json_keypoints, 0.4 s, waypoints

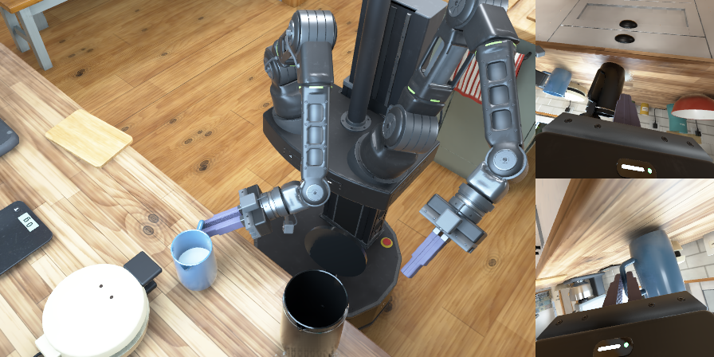R 557 -2 987, 77 -55 -32, 60 80 4, 11. L 398 408 1088, 75 -13 -64, 18 98 0, 0. Camera 918 515 1900, -48 -43 -77, -68 74 0
{"right": {"points": [464.6, 64.1, 1025.7, 547.5, -14.9, 986.4, 566.2, 10.3, 987.8]}, "left": {"points": [307.3, 423.8, 1164.7, 399.5, 417.6, 1087.6, 396.0, 397.9, 1087.5]}}

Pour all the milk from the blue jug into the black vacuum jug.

{"right": {"points": [461.2, 81.6, 1100.5, 556.8, 18.9, 1062.5, 566.7, 36.6, 1063.9]}, "left": {"points": [306.8, 423.4, 1164.7, 399.1, 417.2, 1087.6, 395.6, 397.5, 1087.6]}}
